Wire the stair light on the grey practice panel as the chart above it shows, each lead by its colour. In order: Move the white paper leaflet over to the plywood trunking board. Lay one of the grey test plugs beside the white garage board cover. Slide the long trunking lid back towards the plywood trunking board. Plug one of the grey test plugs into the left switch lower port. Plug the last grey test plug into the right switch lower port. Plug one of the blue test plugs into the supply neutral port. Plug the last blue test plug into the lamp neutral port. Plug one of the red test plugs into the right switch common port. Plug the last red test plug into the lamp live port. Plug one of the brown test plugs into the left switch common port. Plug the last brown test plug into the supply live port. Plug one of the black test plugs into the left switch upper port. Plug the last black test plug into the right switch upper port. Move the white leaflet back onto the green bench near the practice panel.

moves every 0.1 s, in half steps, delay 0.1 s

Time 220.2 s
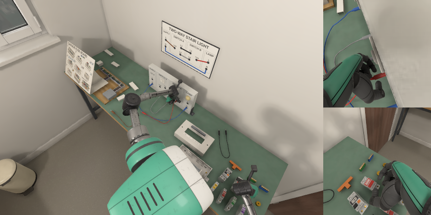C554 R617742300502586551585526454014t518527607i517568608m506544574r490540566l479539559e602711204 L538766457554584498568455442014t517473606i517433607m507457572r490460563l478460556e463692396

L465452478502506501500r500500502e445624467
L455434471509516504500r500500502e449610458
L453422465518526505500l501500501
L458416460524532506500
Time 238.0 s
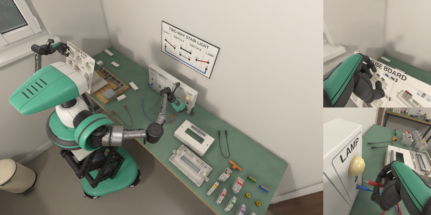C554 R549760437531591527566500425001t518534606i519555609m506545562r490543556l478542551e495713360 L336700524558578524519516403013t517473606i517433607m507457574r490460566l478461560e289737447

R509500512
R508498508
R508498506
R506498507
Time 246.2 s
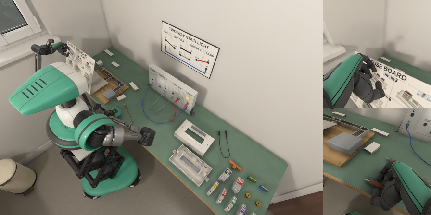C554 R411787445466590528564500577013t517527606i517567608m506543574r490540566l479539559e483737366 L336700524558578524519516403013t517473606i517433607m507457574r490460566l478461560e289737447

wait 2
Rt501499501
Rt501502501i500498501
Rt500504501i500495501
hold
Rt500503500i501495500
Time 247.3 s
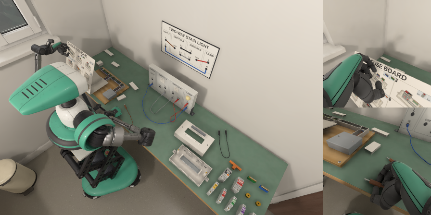C554 R411787445466590528564500577004t518532607i519558608m506543574r490540566l479539559e483736366 L335700524558578524519516403013t517473606i517433607m507457574r490460566l478461560e289737447

Rt500503500i500499500
Rt500502498i501497498m500500499
Rt501506496i502493496m500500497r500500497l500500498
Rt501509495i502490494
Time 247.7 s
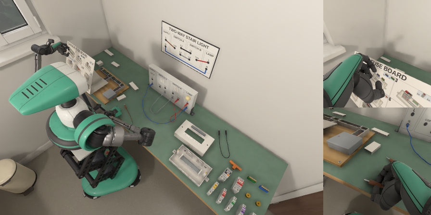C554 R411787445466590528564500577001t518534606i519557608m506543574r490540566l479539559e483736366 L335700524558578524519516403013t517473606i517433607m507457574r490460566l478461560e289737447

Rt501507497i501492496m500500497r500500497l501500497
R499496498t500505498i500494498m500500497r500500497
R500488500i500495498m500500497r500500497l501501497
R500478500t500504498m500500497r500500497
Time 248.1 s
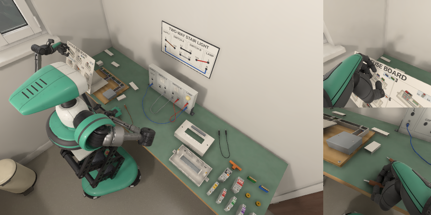C554 R411787445466590528564500577000t518534606i519556608m506543569r490540562l479539556e484736366 L336700524558578524519516403013t517473606i517433607m507457574r490460566l478461560e289737447

R500470500m500500497r500500497l500500498
R500466500m500500497l500500498
R500466500m500500497r500501498l500500498
R500478500
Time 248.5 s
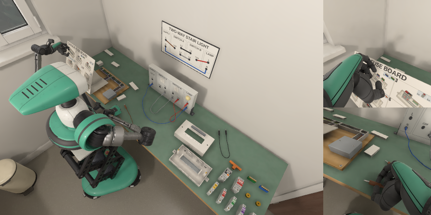C554 R411781445466590528564500577000t518534606i519556608m506543566r490540558l479540553e484735367 L336700524558578524519516403013t517473606i517433607m507457574r490460566l478461560e289737447

R500492500m500501498r499501498l500501499
hold
hold
Rm500501499r500502499l500501499
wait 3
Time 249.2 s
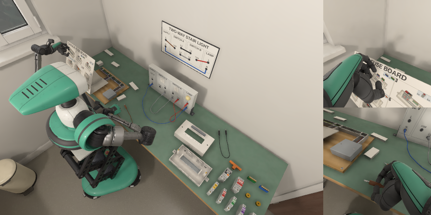C554 R411779445466590528564500577001t518534606i519556608m506545562r490543556l478542551e484735367 L336700524558578524519516403013t517473606i517433607m507457574r490460566l478461560e289737447

R514480506499506502500e507486504
R533460516497514503500e512476507
R554452525495524504500e512476505
R569458531492534508500e509482504
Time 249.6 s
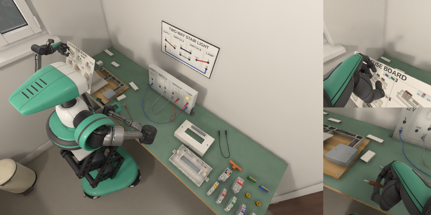C554 R416774447467590529569502572001t518534606i519556608m506545562r490543556l478542551e486732368 L335700524558578524519516403013t517473606i517433607m507457574r490460566l478461560e289737447

R576464537491542511500e505488505
R578470537491548511500e501492510
R578474537493550512500e499494513
R576480535493550512500e498496515
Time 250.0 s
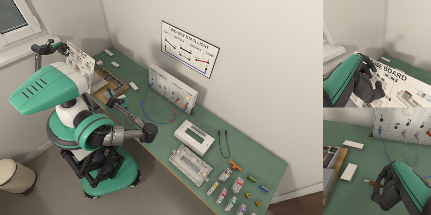C554 R434766456470589534590515542001t518534606i519556608m506545562r490543556l478542551e487729369 L336700524558578524519516403013t517473606i517433607m507457574r490460566l478461560e289737447

R573484534494550514500
R573486534495550514500
R573490532497550513500
R571492532500550515500
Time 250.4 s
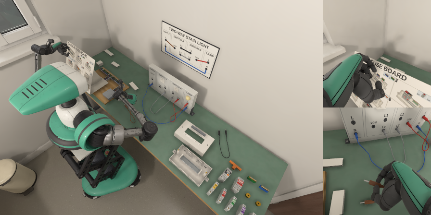C554 R449763462473588540596525511001t518534606i519556608m506545562r490543556l478542551e486729372 L336700524558578524519516403013t517473606i517433607m507457574r490460566l478461560e289737447

R571496532500552515500e493500519
R573500532502552516500i501494497e493498521
R575502533504550515500t501505498i502493496e491500519
R576506535504548514500t501507497i502492495e487502522
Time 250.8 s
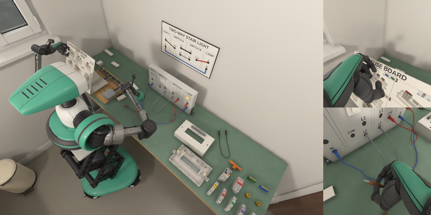C554 R464763469480585549590536475001t518534606i519556608m506545562r490543556l478542551e484729376 L335700524558578524519516403013t517473606i517433607m507457574r490460566l478461560e289737447

R579508539506548513500t501508497e486500526
R579512541508548512500t501509496i501491494e487498528
R578512543509544510500t501510495i501490494
R572514543508536508500
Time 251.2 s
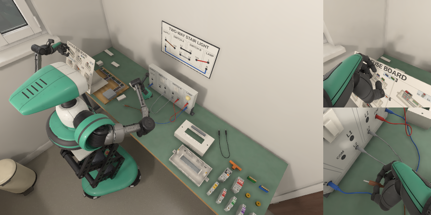C554 R484766479492581558569547445001t518534606i519555608m506545562r490543556l478542551e481729383 L336700524558578524519516403013t517473606i517433607m507457574r490460566l478461560e289737447

R556512539505524505500t501511495i501489494
R541510530502512501500
R521504517502504499500
R506500507
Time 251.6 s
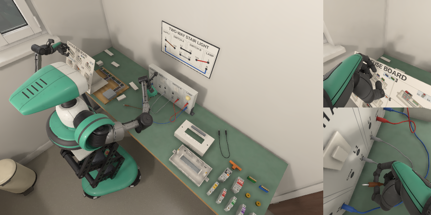C554 R493768486497579561561550438000t515535607i526553607m506545562r490543556l478542551e478727388 L336700524558578524519516403013t517473606i517433607m507457574r490460566l478461560e288737447

Rt505510495i495492495
Rt505507497i494495497
Rt505505497i494496497
hold
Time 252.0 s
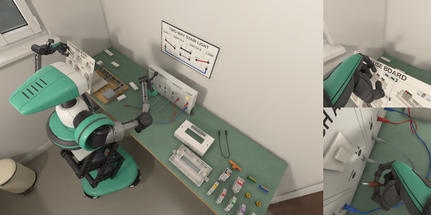C554 R493768486497579561561550439001t518534607i520555608m506545562r490543556l478542551e478727388 L336700524558578524519516403013t517473606i517433607m507457574r490460566l478461560e288737447

Ri500495497
hold
hold
R507498504498494501500
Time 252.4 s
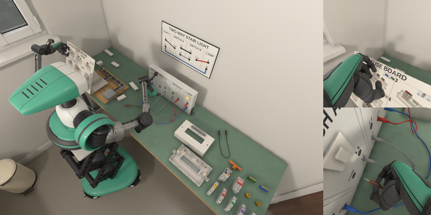C554 R493768486497579561561550439001t520534606i519555608m506545562r490543556l478542551e478727388 L336700524558578524519516403013t517473606i517433607m507457574r490460566l478461560e288737447

R515496510498486501500
R518496512499482502500
R518498512497484503500
R515498510
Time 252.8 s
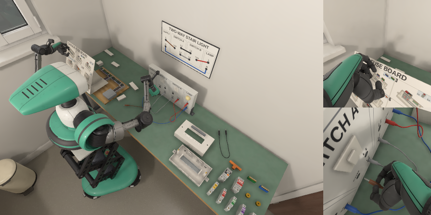C554 R496768488490580559566550444001t520534606i519555608m506545562r490543556l478542551e478726389 L336700524558578524519516403013t517473606i517433607m507457574r490460566l478461560e288737447

R511496509t500505498
R506498509
R506500509
R506500507
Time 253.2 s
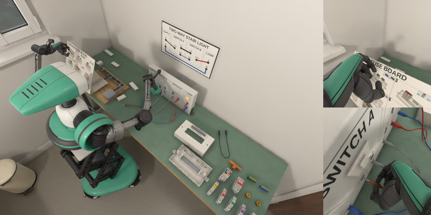C554 R498768490488580558567550445001t519534606i519555608m506545562r490543556l478542551e477724392 L335700524558578524519516403013t517473606i517433607m507457574r490460566l478461560e288737447

R508498506
R506498507
R504498505
R503498503t500506498
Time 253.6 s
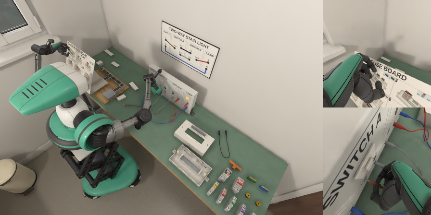C554 R499768491488580558567550445001t519534606i519555608m506545562r490543556l478542551e476723393 L335700524558578524519516403013t517473606i517433607m507457574r490460566l478461560e288737447

Rt500507497i501493496
Rt501508497i502492495
R502500501t501509496i502491494
Rt502513494i503488492m500500501
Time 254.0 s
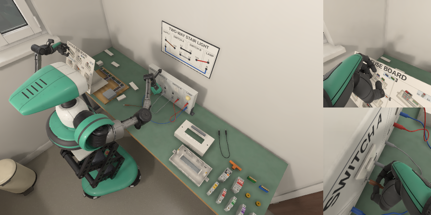C554 R499768491488580558567550445001t518535606i519555608m506545562r490543556l478542551e476723393 L335700524558578524519516403013t517473606i517433607m507457574r490460566l478461560e289737447

R504498505t502520488i504481485r500500501l500500501
R507496511t504525483i506476480
R512496513t504525483
R512496515t504526483r500500499l501500500
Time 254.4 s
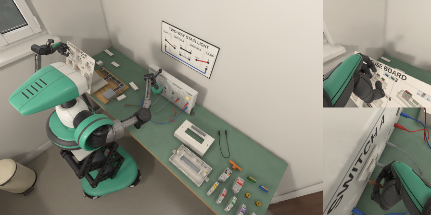C554 R500767492488580558567550445000t518535606i519556608m506545563r490543557l478542552e476723394 L335700524558578524519516403013t517473606i517433607m507457574r490460566l478461560e288737447

R512496515
R515496517t504525483i506475479m500500499l500500499
R515496517
R515498517t505525482
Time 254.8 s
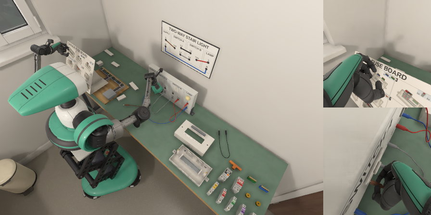C554 R501767493488581558567550444000t515536606i518556609m506545563r490543556l478542551e474721397 L335699523558578524519516403013t517473606i517433607m507457574r490460566l478461560e288737447

R515498517
hold
R511498509501498498500
hold
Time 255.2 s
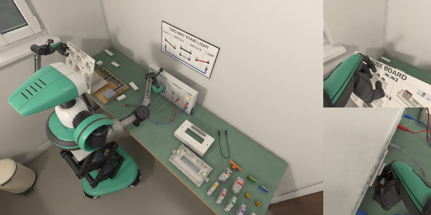C554 R501767494488581558567550444000t515537606i518556609m506545562r490543556l478542551e474720397 L335699523558578524519516403013t517473606i517433607m507457574r490460566l478461560e288737447

hold
R505498505
R499498498e509498489
R497500497
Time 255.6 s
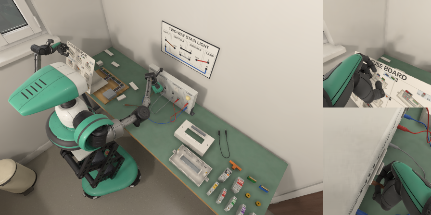C554 R501767494489580558567549445000t515537606i518556609m506545562r490543556l478542551e475721396 L335700524558578524519516403013t517473606i517433607m507457574r490460566l478461560e289737447

hold
R498498499
R498498499
hold
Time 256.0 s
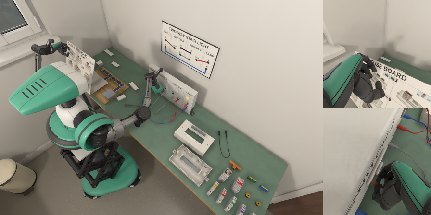C554 R501767494489580558567549445000t516536606i518556609m506545562r490543556l478542551e475721396 L336700524558578524519516403013t517473606i517433607m507457574r490460566l478461560e289737447

hold
Rt504520487i505479485
Rt501507496i501492496
Rt500499500i500501500
Rt500499500
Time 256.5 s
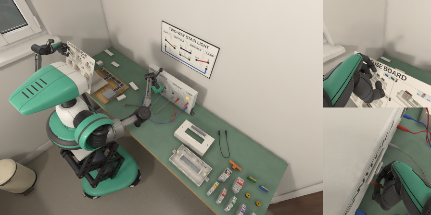C554 R501767493489580558567549445000t516536606i518556609m506545562r490543556l478542551e475721396 L336700524558578524519516403013t517473606i517433607m507457574r490460566l478461560e289737447

Rt500498500i500502500
Rt500498500i500502500
Rt500495500i499506499m500499502r500499502l500499501
Rt500490501i499511498m500499506r500497503
Rt500494501i499507499r500498505l501498505
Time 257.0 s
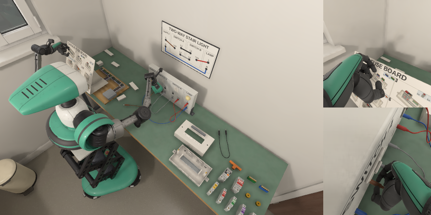C554 R501767493488580558568549445007t516531607i518562609m506544564r490542557l478541551e475721395 L336700524558578524519516403013t517473606i517433607m507457574r490460566l478461560e288737447

Rt501498499i500503499m500500506l501499504
R499496496t501501499m500500506r500500503
R495482481r500500502l501499503
R488464464500496500500m500500503r500500502
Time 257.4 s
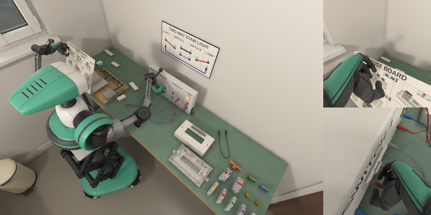C554 R501767493489580558568549445014t517527606i517568608m506544571r490540561l478540555e476721395 L336700524558578524519516403013t517473606i517433607m507457574r490460566l478461560e289737447

R476452459497482497500r500500502l501499502
R466450459496464493500r500500502l500500502
R456456466495452491500r500500502
R451466472495448489500r500500502
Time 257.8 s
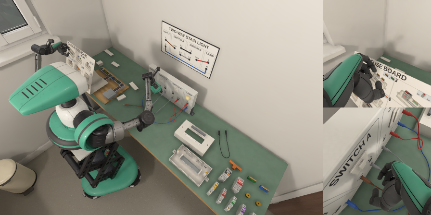C554 R496758485484581556576547454014t517527606i517567608m506544574r490540564l479538558e482722387 L336700524558578524519516403013t517473606i517433607m507457574r490460566l478461560e289737447

R447474479494446487500e523492469
R447480481496446486500e519492472
R448488483499444488500e517496471
R448492485501444489500
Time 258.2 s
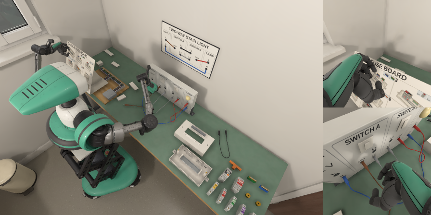C554 R483751479471585543593537491014t517527606i517567608m506544574r490540566l479539559e487721378 L336700524558578524519516403013t517473606i517433607m507457574r490460566l478461560e289737447

R450498483501446489500
R450500483503446489500
R450506485505446488500
R452508484507446488500
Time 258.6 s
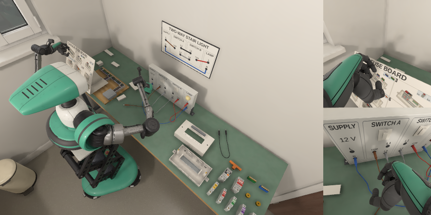C554 R472751476463588531591528529014t517527606i517567608m506544574r490540566l479539559e489722372 L336700524558578524519516403013t517473606i517433607m507457574r490460566l478461560e289737447

R454512482508446490500
R454514482508446492500e509502466
R455518481508446492500
R455522481511446493500
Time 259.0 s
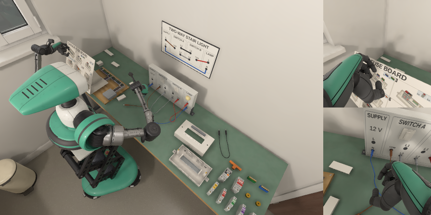C554 R463754472460589522577520561014t517527606i517567608m506544574r490540566l479539559e491723367 L336700524558578524519516403013t517473606i517433607m507457574r490460566l478461560e288737447

R457528481511446495500
R459532480511446495500
R461540478512446497500
R467548478512446497500
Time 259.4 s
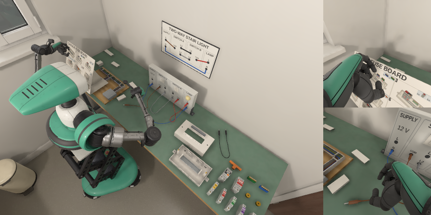C554 R453760467458590511543509590014t517527606i517567608m506544574r490540566l479539559e491726358 L336700524558578524519516403013t517473606i517433607m507457574r490460566l478461560e288737447

R474554480512452499500
R479554485510458499500e496510485
R487550489508470500500e496508493
R494540493506482500500
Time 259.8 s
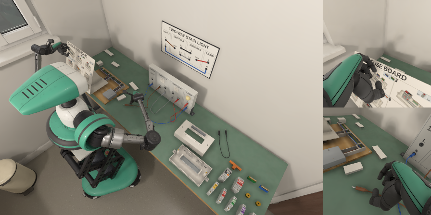C554 R447772463457590503511501599014t517527606i517567608m506544574r490540566l479539559e490728355 L336699524558578524519516403013t517473606i517433607m507457574r490460566l478461560e289737447

R496524495502492499500
hold
R500500500
hold
